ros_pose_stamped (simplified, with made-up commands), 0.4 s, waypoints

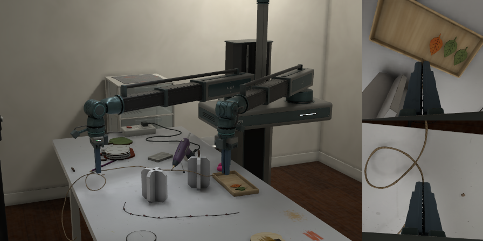R 307 -890 803, 0 0 -100, -100 0 0, 1. L 504 -450 804, 0 0 -100, 89 46 0, 1. Camera 2071 -1219 1446, -91 34 -25, 35 93 -1
right_pose: {position: {x: 0.3066, y: -0.8905, z: 0.8030}, orientation: {x: 0.705, y: -0.709, z: -0.002, w: 0.000}}
right_gripper: {position: 0.0009}
left_pose: {position: {x: 0.5042, y: -0.4501, z: 0.8038}, orientation: {x: -0.518, y: -0.855, z: -0.001, w: 0.002}}
left_gripper: {position: 0.0013}

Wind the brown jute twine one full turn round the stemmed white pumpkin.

right_pose: {position: {x: 0.3102, y: -0.8721, z: 0.8029}, orientation: {x: 0.681, y: -0.732, z: -0.003, w: 0.000}}
right_gripper: {position: 0.0000}
left_pose: {position: {x: 0.4674, y: -0.4447, z: 0.8035}, orientation: {x: -0.293, y: -0.956, z: -0.001, w: 0.002}}
left_gripper: {position: 0.0000}
